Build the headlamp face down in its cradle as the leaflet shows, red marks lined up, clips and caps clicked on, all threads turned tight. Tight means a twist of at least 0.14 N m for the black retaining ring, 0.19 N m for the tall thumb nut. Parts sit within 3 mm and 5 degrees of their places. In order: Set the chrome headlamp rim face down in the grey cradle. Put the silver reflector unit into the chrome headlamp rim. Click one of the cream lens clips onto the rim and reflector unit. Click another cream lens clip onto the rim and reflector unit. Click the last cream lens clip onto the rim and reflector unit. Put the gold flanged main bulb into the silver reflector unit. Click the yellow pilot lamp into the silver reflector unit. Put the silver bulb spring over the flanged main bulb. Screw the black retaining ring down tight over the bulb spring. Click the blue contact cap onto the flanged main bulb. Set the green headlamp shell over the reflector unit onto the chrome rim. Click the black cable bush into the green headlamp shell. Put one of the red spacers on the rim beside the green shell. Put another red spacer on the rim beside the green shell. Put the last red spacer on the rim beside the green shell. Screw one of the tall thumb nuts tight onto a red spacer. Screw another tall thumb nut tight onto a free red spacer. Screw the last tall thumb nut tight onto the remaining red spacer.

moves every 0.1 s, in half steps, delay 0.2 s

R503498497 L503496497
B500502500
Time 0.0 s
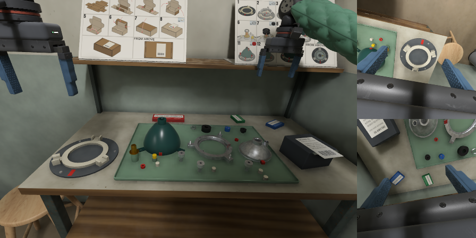C527 R592534411500600500400500500110e642525304 L430533338500600500400500500110e354479237

B500506500
R499496497 B499512500
B499518500
B499524500
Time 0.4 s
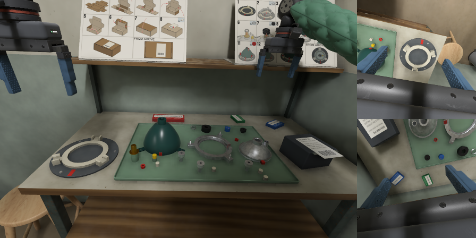C527 R591534411500600500400500500110e641525304 L429533338500600500400500500110e353479237

B498530499
B498536499
L499498497 B498540500
B497544500
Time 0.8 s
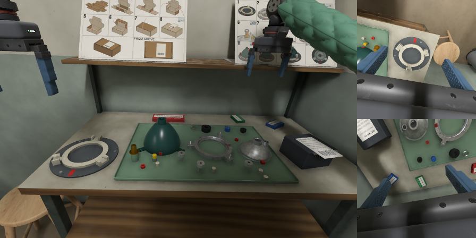C527 R580534410500600500400500500110e631525303 L418533337500600500400500500110e343479236

B497547499
B497550500
B497553500
B497554500
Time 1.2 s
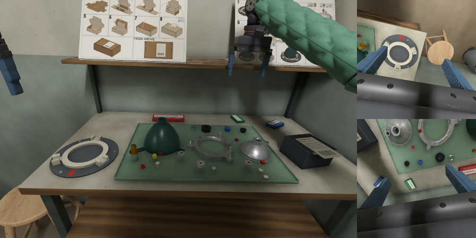C527 R561534409500600500400500500110e614525302 L399533336500600500400500500110e325479236

B497554499
B497554500
B497553500
B497551500
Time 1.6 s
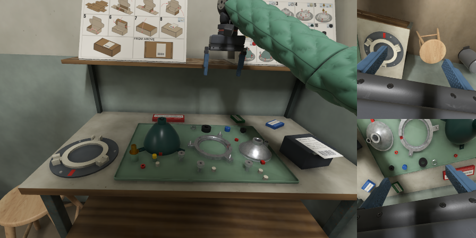C527 R538534407500600500400500500110e591525301 L377533335500600500400500501110e303479235

B497548499
B497546500
B498541500
B498536500
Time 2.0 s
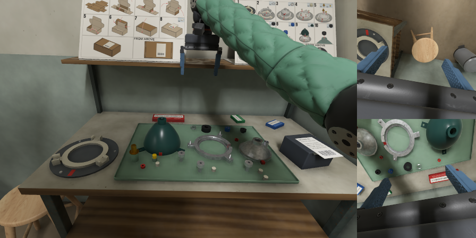C527 R518534406500600500400500501110e570525299 L356533334500600500400500501110e281479234

B498532499
B498526500
B499521500
B499514500
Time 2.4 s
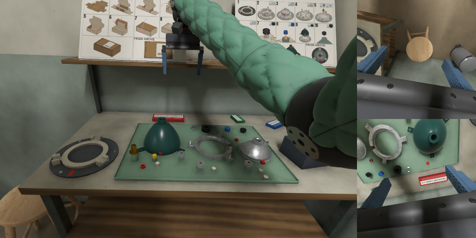C527 R503534405500600500400500501110e555525298 L341533334500600500400500501110e266480233

B500508500
hold
hold
hold
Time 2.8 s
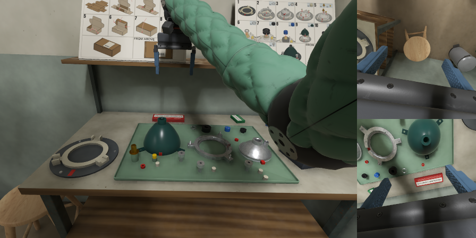C527 R497534405500600500400500501110e548525298 L336533333500600500400500501110e259480233

hold
hold
R513516485500486500460e534484498
R529540474500470500460e581468488
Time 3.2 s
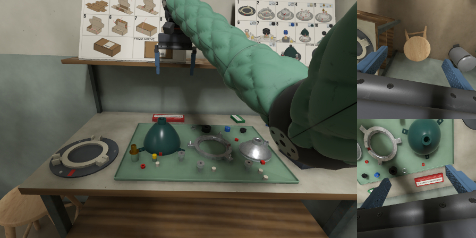C527 R498534405500600500400500501110e548525298 L336533333500600500400500501110e259479233

R553564460500452500460e602470470 L505496497
R560578452499442502460e587486457
R563588447499436502460
R564592445500432500470
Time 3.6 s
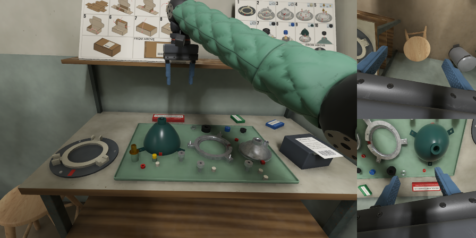C527 R504544400501600500403501475068e562521294 L336533333500600500400500501110e259479233

R562592444500430500500
R561590446499432502500
R561592446499432502500
R564592445500432500500
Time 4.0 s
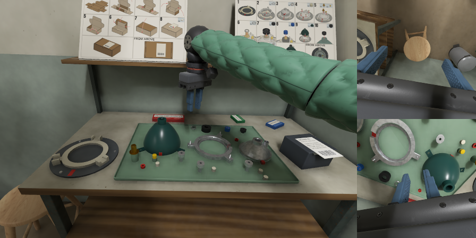C527 R517564389501600500427500432027e579521281 L336533333500600500400500501110e259479233

R566592446502432501500
R561588448500436500500
R544576462500452500500
R526560477500472500500
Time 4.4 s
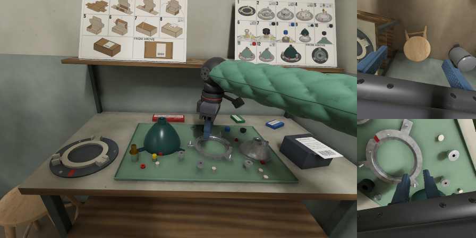C527 R531583378500600500467500405027e591519269 L336533333500600500400500501110e259479233

R511532491500488500500
R504512495500496500500
hold
hold
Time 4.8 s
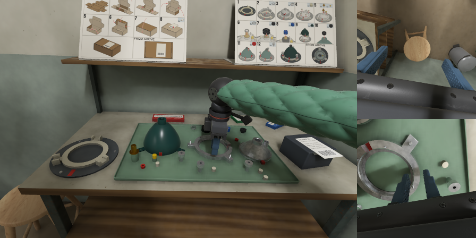C527 R535594374500600500486500401027e595518264 L336533333500600500400500501110e259479233

hold
hold
R503496497
R503494497
hold
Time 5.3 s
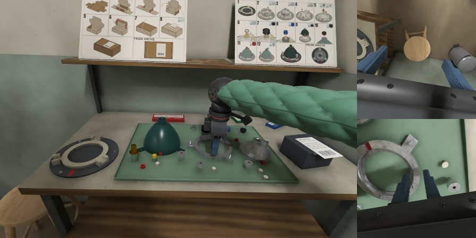C527 R535594374500600500486500401027e595518263 L336533333500600500400500501110e259479233

hold
hold
R502514501
R504530501
R504536501
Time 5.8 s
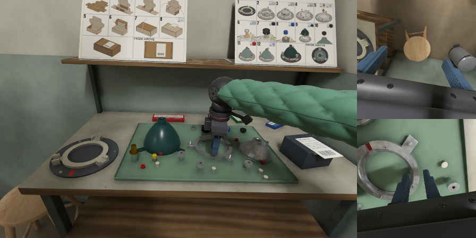C527 R536594373500600500486500401027e595518263 L336533333500600500400500501110e259479233

R503532499
R501520498
hold
hold
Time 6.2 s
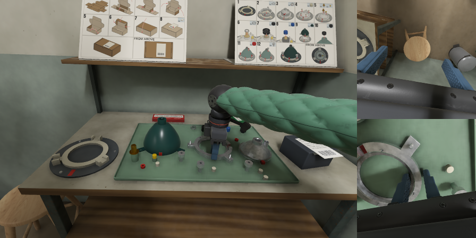C527 R536601374500600500486500401027e593521264 L336533333500600500400500501110e259479233

R501496498501500503473
hold
R503498499500500500500
hold
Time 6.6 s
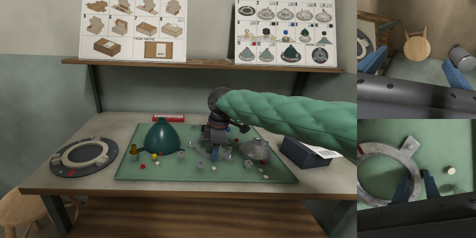C527 R536602374500600500486500401027e593521263 L336533333500600500400500501110e259479233

hold
hold
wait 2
R501488496
R501472496
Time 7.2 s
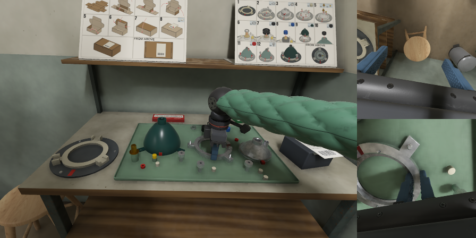C527 R536602374500600500486500401015e593521263 L336533333500600500400500501110e259479233

R503436499
R502404501
R498382499
R486378498500504500500
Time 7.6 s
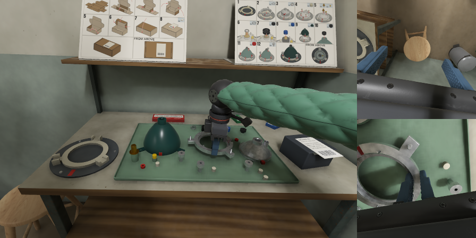C527 R536593374500600500486500401015e595519263 L336533333500600500400500501110e259479233

R456392499500516500500
R422410502500526500500
R392448503500534500500
R379476503500540500500
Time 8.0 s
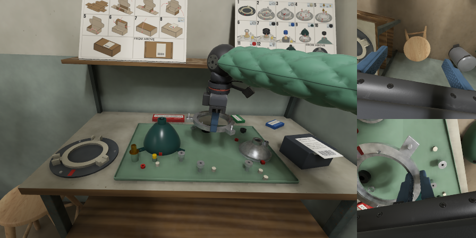C527 R530570374500600500479500402015e598513266 L336533333500600500400500501110e259479233

R374496501500542500500
R372498501502542501500
R376498500502542501500
R374498501502542501500
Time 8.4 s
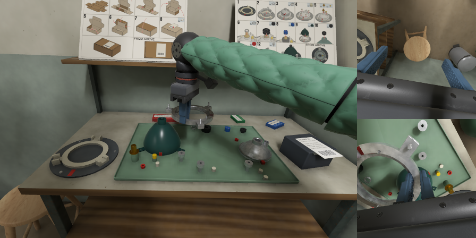C527 R504566375500600500451500413015e584521275 L336533334500600500400500501110e259479233

R375498502502542501500
R375498502502542501500
R377500503500542500500
R374498501500542500500
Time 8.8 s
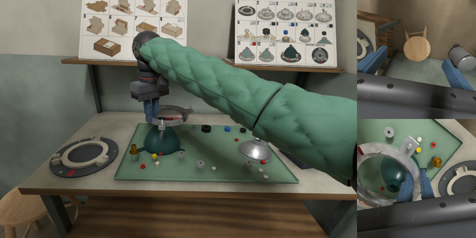C527 R477566375500600500427500432015e564531281 L336533333500600500400500501110e259479233

R375498502502542501500
R374498501502542501500
R378498501503542499500
R375496502502542501500
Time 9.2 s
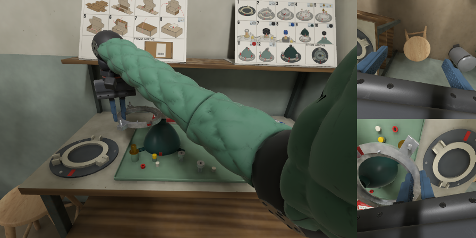C527 R450567376500600500409500458015e540538287 L336533333500600500400500501110e259479233

R375496502500542500500
R378500501500540500500
R386514501503538499500e384492513
R397530500502536501500e395492506
